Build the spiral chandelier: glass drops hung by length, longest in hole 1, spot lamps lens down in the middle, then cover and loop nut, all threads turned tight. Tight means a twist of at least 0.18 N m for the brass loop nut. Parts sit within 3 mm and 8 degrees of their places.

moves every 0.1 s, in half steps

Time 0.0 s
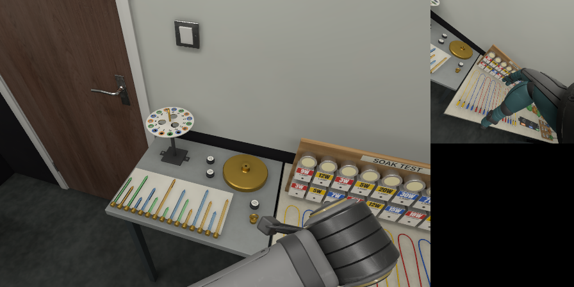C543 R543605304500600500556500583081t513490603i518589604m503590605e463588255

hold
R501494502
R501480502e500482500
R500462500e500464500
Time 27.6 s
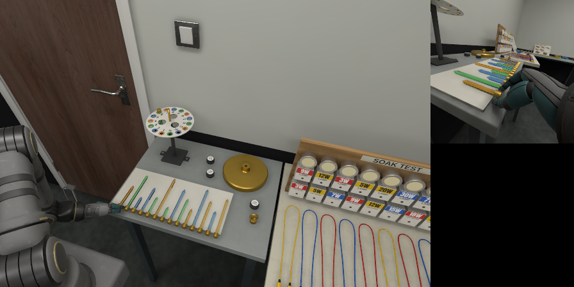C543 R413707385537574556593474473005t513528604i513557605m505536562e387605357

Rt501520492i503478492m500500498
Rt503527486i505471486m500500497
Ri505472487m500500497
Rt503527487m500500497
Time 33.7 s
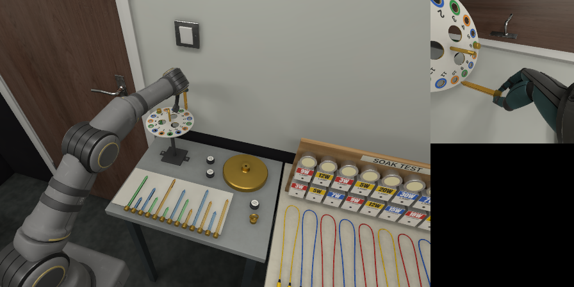C543 R472631462548565559422500563001t513531604i514554605m504534554e437596349

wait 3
R500504500
R501510499e496500504
R501518499
R501522499500500503500
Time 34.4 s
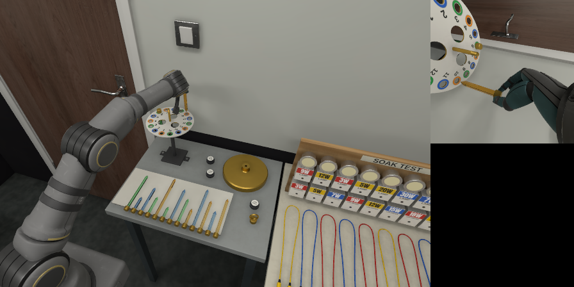C543 R472633462548565560422500563001t513531604i514554605m504534554e436596349

R501530499
R503540500
R500562500
R501580499497500500500
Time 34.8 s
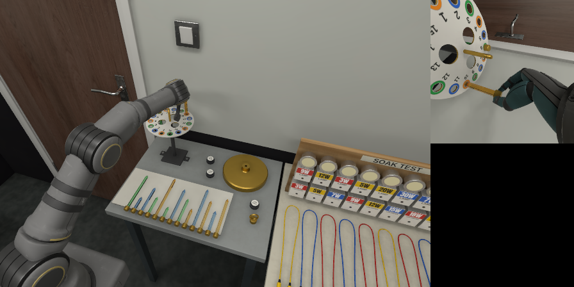C543 R472642462547565559422499563001t513531604i514554605m504534554e438597349

R501588499491500505500
R501584501487498509500
R501564501488500511500
R501540501491500508500
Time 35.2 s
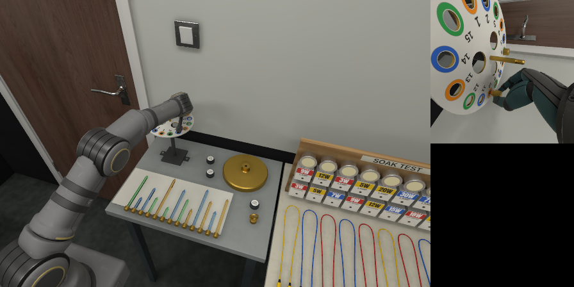C543 R472656462544571555422499563001t513531604i514554605m504534554e440603352

R500518500
R500510500
hold
hold
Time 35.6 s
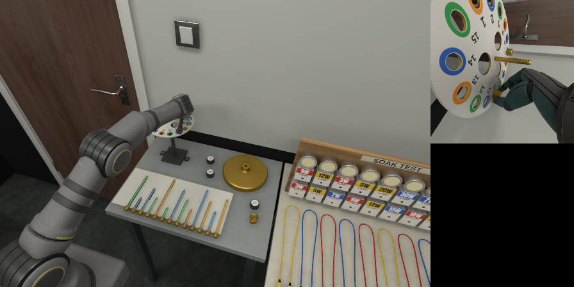C543 R472658462543572554422499563001t513531604i514554605m504534554e440605353

hold
Rt501514495i502485495
Rt501500500i500499500
Rt500499500i500501500
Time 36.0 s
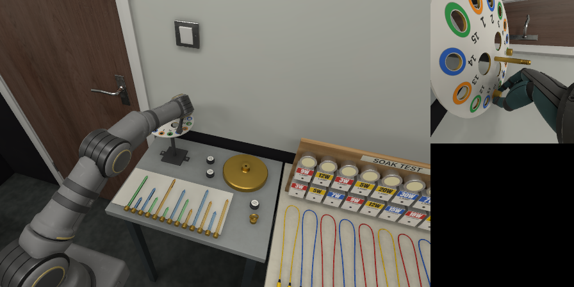C543 R472658462543572554422499563003t513529604i514555605m504534554e440605353

Rt500499500i500502500
Rt500499500i500502500
hold
R501498499
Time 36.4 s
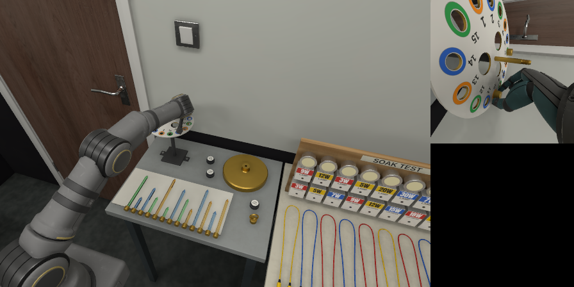C543 R472658462543572554422499563006t513527604i514557605m504534554e440605353

R501496499t500500499i500499500
R501490499i500497500
R500480500
R499464499500508500500
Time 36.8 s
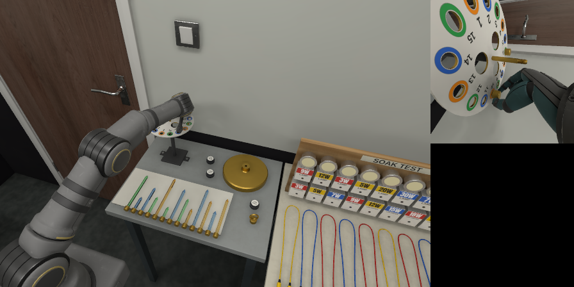C543 R472656462543572554422499563006t513527603i513555605m504534554e440604353

R497446497503520503500
R492434491504534504500t500501500i500498499
R489430483508544506500
R481432468514552509500
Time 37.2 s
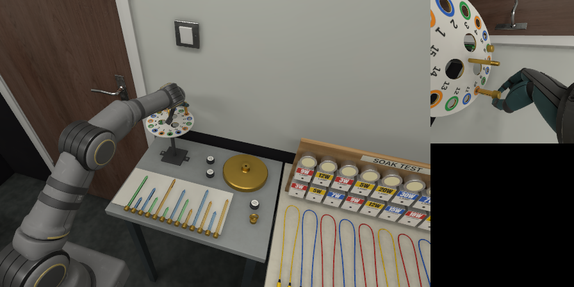C543 R471645460552572546437495578005t513526604i513555605m504534554e434596350

R475438452518560513500
R466450436523566516500
R460466425527566521500
R458488416532566522500t501502500
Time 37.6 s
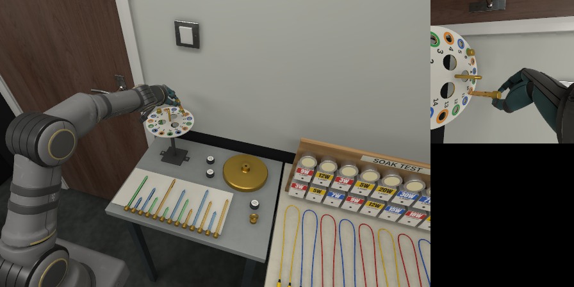C543 R465636448560572535473477593005t513526604i513554605m504534554e422582340

R455508411532564525500
R451526409532562525500i501498500
R447538410533558527500t500502500
R445548412531556528500
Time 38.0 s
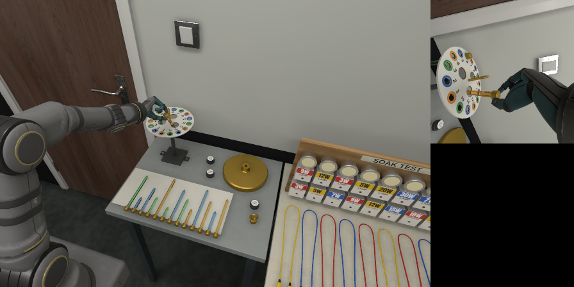C543 R456641432559576528514456589005t513527604i514554605m504534554e415575329

R444556413533554530500t500503499
R443562414531554531500
R442568417531552531500t499497500i499501500m500501503
R442572417531552531500t499494501i499503501m501501506
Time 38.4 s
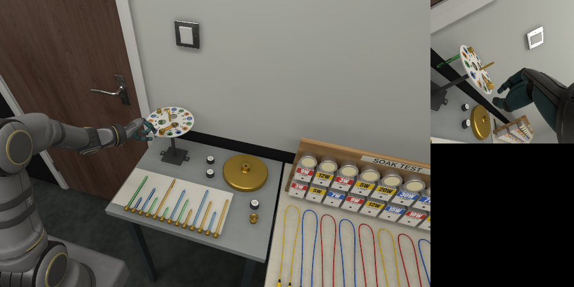C543 R445652416553581526549446568004t513527604i514554605m504535555e412574327

R440576417531550531500m501501506
R440580417530550532500i499502500
R440582417530548532500m500501503
R440584417530548532500t500499500
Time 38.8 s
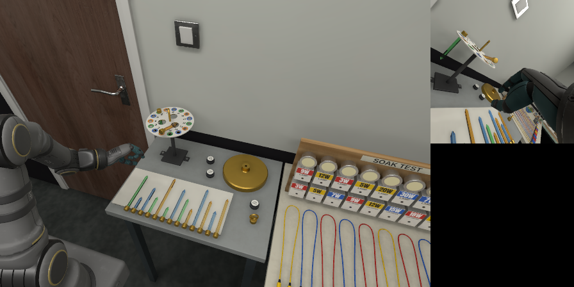C543 R435666401545585528576447538010t512523604i513556605m505536561e408576331

R440584417530546532500
R440586417530546532500m500501501
R440588417530546532500
R442590420531548531500
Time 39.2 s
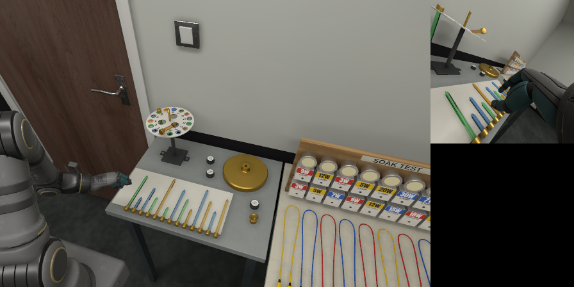C543 R424681386537587533591459505011t512523604i513557605m505536562e404580338

R445594423533548530500
R457588439530544524500
R473570462525534515500
R488546484517522506500
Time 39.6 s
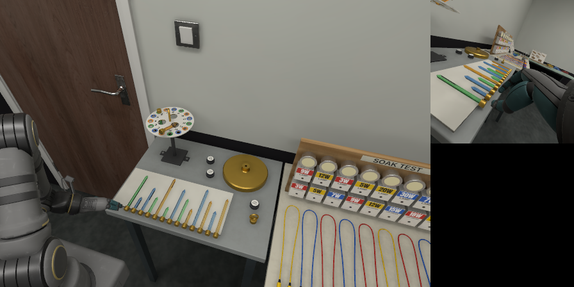C543 R417695377535585540593473476011t512523604i513557605m505537562e398589349

R496526496508512503500
hold
R503504500501502501500
hold
hold
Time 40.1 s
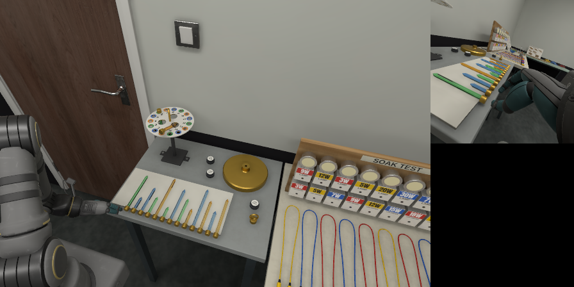C543 R416697376536584541592474471011t512523604i513557605m505537562e397592351

R501500501
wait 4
R503500500
hold
hold
R512508508509498498500
R519518515517494495500
R523530522523492492500
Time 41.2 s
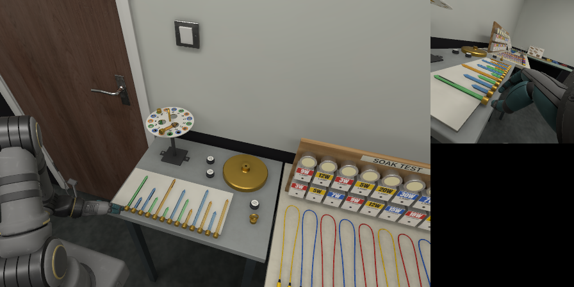C543 R418699378537581545592474471011t512523604i513557605m505537562e396594353

R519538523523492492500
R513538520517494495500
R506532516
R504522510
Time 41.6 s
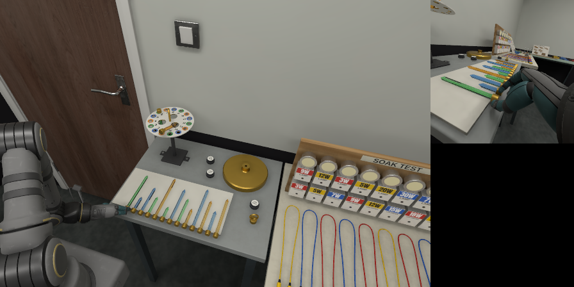C543 R420704381538575555592474472011t512523604i513557605m505537562e393602358

R501516507
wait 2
Rt500499500
Rt500498500
hold
Rt499501500i500498500
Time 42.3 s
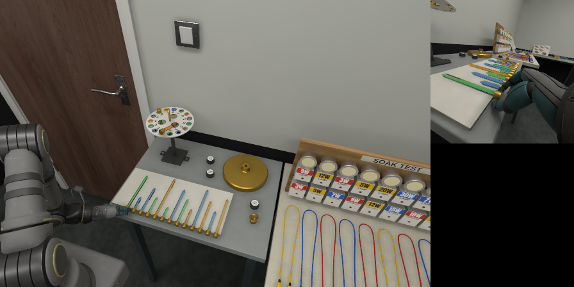C543 R420707383538574555592474472011t513523604i513557605m505537562e392604359

Rt499503500i500496500
Ri500499500
Rt500503501i500501500
Rt500503501
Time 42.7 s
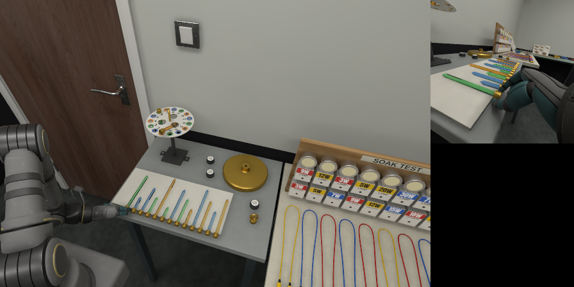C543 R420707383538574555592474472007t513527604i513556605m505537562e392604359

R500500500t500503500
Rt500505500
Rt500505500
Rt500504499i500494499
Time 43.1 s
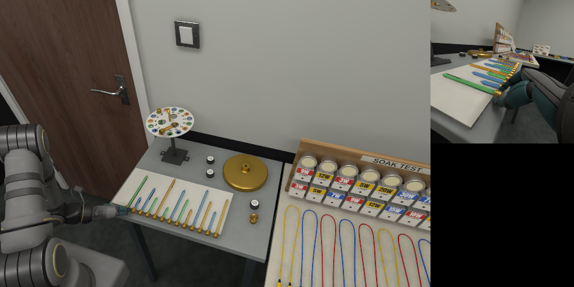C543 R420707383538574555592474472005t513530605i513558605m505537562e392604359

Rt501514494i502482495m500500498
Rt503524488i505472489m500500497
Rt503528485i505471486
Rt503528485m500500497
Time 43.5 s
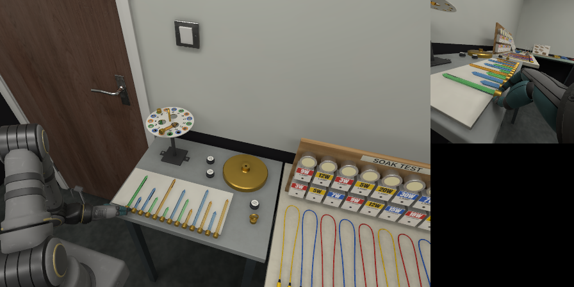C543 R420707383538574555592474472002t513531604i513555605m505537559e392604359

Rt503528486i505471486
Ri504471486m500500497
hold
hold
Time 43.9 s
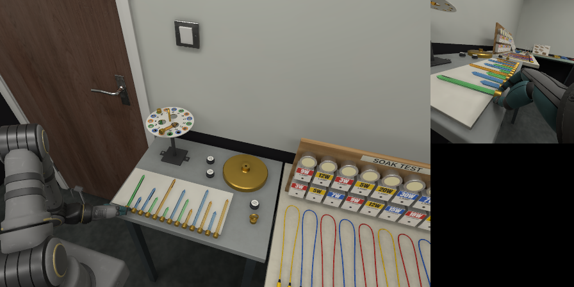C543 R420707383538574555592474472002t512531604i514555605m505537556e392604359

Rm499497497
hold
hold
hold
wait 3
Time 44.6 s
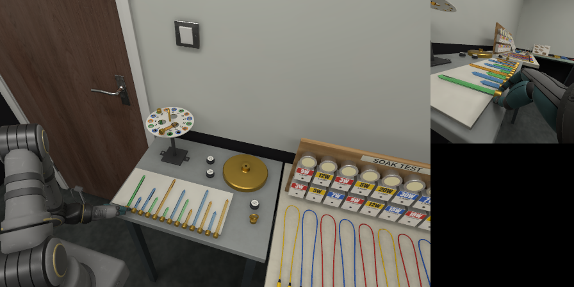C543 R420707383538574555592474472000t512531604i513555605m504534553e392604359

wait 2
R503492500
R503484500
R501474501
R501466501
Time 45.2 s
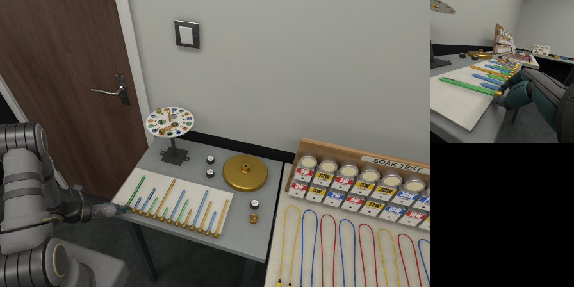C543 R420705383537574555593474472000t512531604i513555605m504534553e393602358

R505446506500496500500
R509430513497490500500
R514424527492480500500
R517432542487470501500
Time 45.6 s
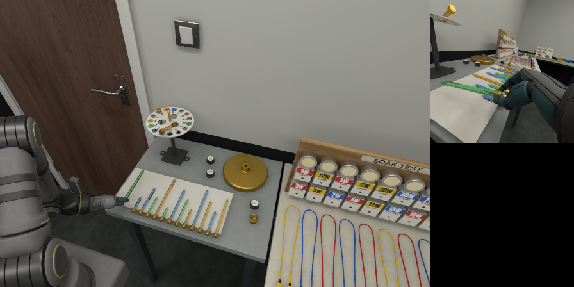C543 R421694385534576556594474478000t512531604i513555605m504534553e397592351

R516444561483458502500
R510456575481446504500
R502464582480440502500
R497468582479438501500
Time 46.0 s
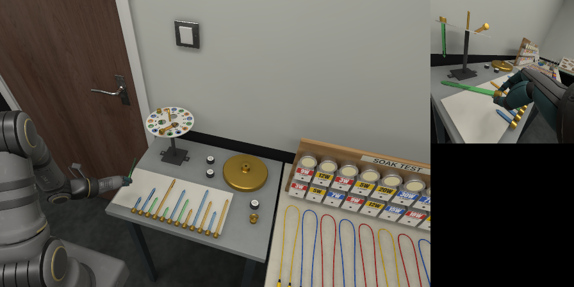C543 R422685397516582555596475510000t512531604i513555605m504534553e403582342

R490468580479438498500
R487466577482436495500
R483464573483436494500
R483460567483436491500
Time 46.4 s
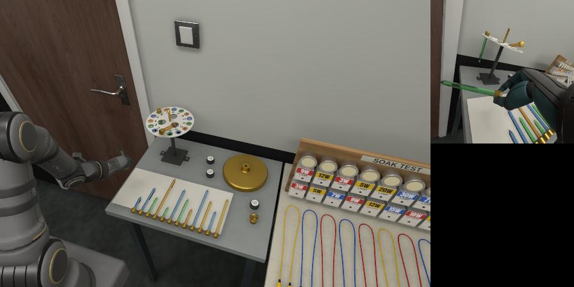C543 R419680411499588547584476548000t512531604i513555605m504534553e407578336

R485456563485436487500
R486450559485438484500
R488444555487438480500
R491440549487440477500
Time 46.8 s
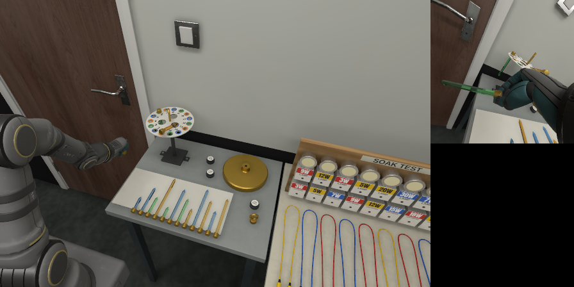C543 R416672421492593535557475579000t512531604i513555605m504534553e410576332

R497436544488440473500
R503432538491442470500
R510426534491446467500
R513422532491448464500
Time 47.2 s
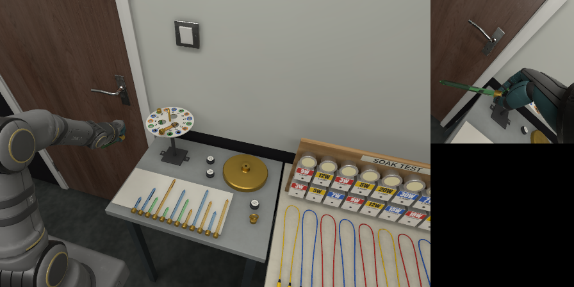C543 R416660428498596527520474594000t512531604i513555605m504534553e412574328

R519416529493450460500
R523414525495452459500
R530410524497456456500
R534406523498458453500
